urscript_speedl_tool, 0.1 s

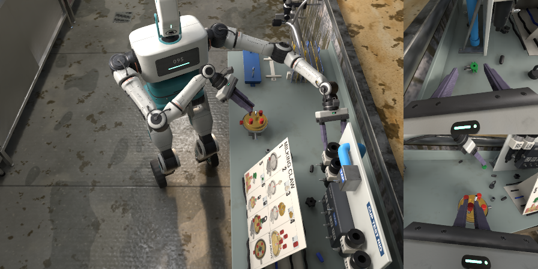R 163 1190 1080, 74 61 -29, -36 0 -93, 17. L 523 1266 896, 11 65 -75, -99 0 -14, 75. Base. Camera 1327, -4 79 62, 100 5 0

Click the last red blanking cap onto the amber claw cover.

speedl(in_tool([-0.029, 0.004, 0.020, 0.00, 0.00, 0.00]), a=5) # right
rq_move(238) # right
speedl(in_tool([0.000, 0.000, 0.000, 0.00, 0.00, 0.00]), a=5) # left
rq_move(105) # left
set_base([0.000, 0.000, 0.00])
